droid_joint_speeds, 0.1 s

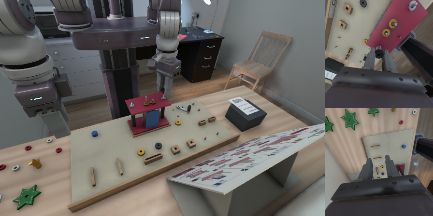R joints 10 34 24 77 0 44 -102, 511 -273 235, 0 0 -100, -100 -2 0, 37. L joints -22 26 33 100 0 21 137, 390 53 176, 1 0 -100, -91 -41 0, 24. Torso joints 869. Base. Camera 815 -184 497, -67 37 -65, 44 90 5

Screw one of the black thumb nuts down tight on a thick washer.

[0.00, -0.01, 0.00, 0.01, 0.00, 0.00, 0.00, 0.61, 0.00, 0.06, 0.03, -0.03, 0.00, -0.07, 0.00, 1.00, 0.000, 0.000, 0.000, 0.00]
